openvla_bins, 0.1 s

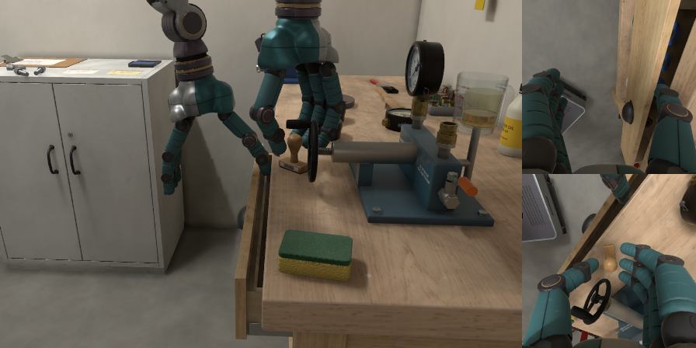R 66 -72 910, -1 92 39, 80 -23 56, 45, tips 0 -38 231, 37 36 234, 0 36 234, -37 36 234. L -104 -5 1091, 17 91 38, 98 -14 -12, 202, tips 0 117 232, 37 -117 234, 0 -117 234, -37 -117 234. Camera 515, 1 -92 -39

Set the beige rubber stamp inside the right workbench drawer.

129 128 128 128 128 128 59 128 128 128 128 128 128 128 128 128 128 128 128 128 129 128 128 128 128 255 128 128 128 128 128 128 128 128 128 128 128 128
